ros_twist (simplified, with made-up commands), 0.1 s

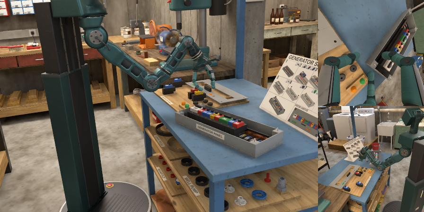R 556 214 136, 41 -42 -81, -33 -90 30, 62, tips 0 -39 152, 34 20 153, -34 20 152. Base. Camera 888 -1246 576, -36 87 -34, 93 36 -6

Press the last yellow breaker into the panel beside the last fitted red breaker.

twist: {linear: {x: -0.152, y: 0.226, z: 0.002}, angular: {x: -0.03, y: 0.01, z: -0.14}}
gripper: {position: 0.062}
thumb: {thumb_x: 0.000, thumb_y: 0.000, thumb_z: 0.000}
index: {index_x: 0.000, index_y: 0.000, index_z: 0.000}
middle: {middle_x: 0.000, middle_y: 0.000, middle_z: 0.000}
cmd_vel: {linear: {x: 0.000, y: 0.000}, angular: {z: 0.00}}
